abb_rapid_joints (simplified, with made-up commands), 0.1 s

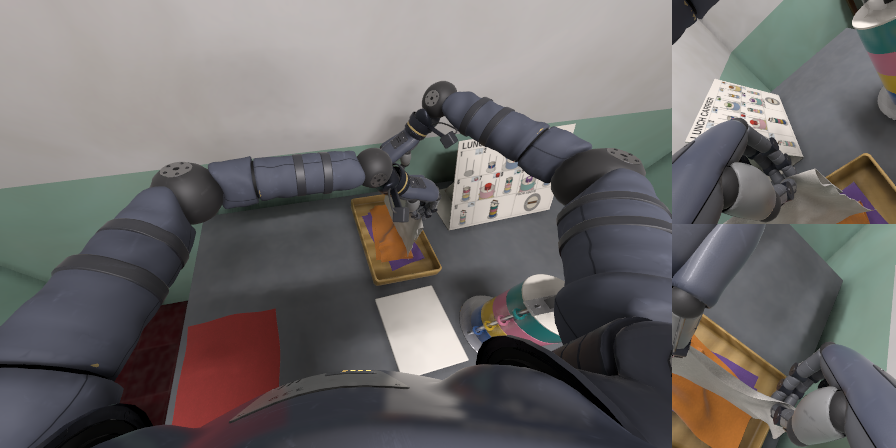R joints 80 45 -81 72 104 -78 -69, 592 -258 206, 6 -21 -98, -4 98 -21, 0, tips 15 42 122, 21 55 125, 5 56 124, -12 52 122, -28 54 109. L joints 81 -5 -94 80 82 -37 -3, 435 -272 215, 3 -21 -98, -4 98 -21, 0, tips 15 -43 122, 21 -56 125, 4 -57 124, -13 -53 122, -28 -55 109. Torso joints 745. Base. Head -9 54. Camera 122 -11 666, 58 -9 -81, -15 -99 0
T_ROB_R: MoveAbsJ [79.7,44.5,-80.8,72.4,104.2,-77.5,-68.6], v10, fine, tool0;
T_ROB_R: g_MoveTo 0.0;
T_ROB_R: Set_thumb [15.3,42.2,122.5];
T_ROB_R: Set_index [20.6,55.2,124.9];
T_ROB_R: Set_middle [4.6,56.3,124.1];
T_ROB_R: Set_ring [-12.3,51.9,121.8];
T_ROB_R: Set_little [-27.8,54.2,109.1];
T_ROB_L: MoveAbsJ [80.8,-4.8,-93.7,79.7,82.4,-36.5,-3.1], v10, fine, tool0;
T_ROB_L: g_MoveTo 0.0;
T_ROB_L: Set_thumb [14.9,-43.3,122.1];
T_ROB_L: Set_index [21.2,-56.1,124.6];
T_ROB_L: Set_middle [3.7,-57.0,124.3];
T_ROB_L: Set_ring [-12.7,-53.0,121.6];
T_ROB_L: Set_little [-27.7,-54.9,109.2];
Set_torso [744.8];
Set_base [0.0,0.0,0.0];
Set_head [-8.6,54.4];

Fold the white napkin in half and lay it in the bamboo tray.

T_ROB_R: MoveAbsJ [79.7,45.8,-80.7,71.3,104.2,-78.4,-70.9], v150, fine, tool0;
T_ROB_R: Set_thumb [16.3,53.7,117.4];
T_ROB_R: Set_index [20.0,48.0,121.9];
T_ROB_R: Set_middle [4.7,53.8,123.1];
T_ROB_R: Set_ring [-12.4,51.9,121.8];
T_ROB_R: Set_little [-27.7,54.2,109.1];
T_ROB_L: MoveAbsJ [78.2,-7.8,-91.2,75.9,80.6,-37.5,-4.9], v200, fine, tool0;
T_ROB_L: Set_thumb [16.9,-53.8,117.8];
T_ROB_L: Set_index [20.5,-48.5,121.7];
T_ROB_L: Set_middle [4.0,-53.5,122.8];
T_ROB_L: Set_ring [-12.6,-52.8,121.5];
T_ROB_L: Set_little [-27.6,-54.8,109.2];
Set_head [-8.6,54.3];
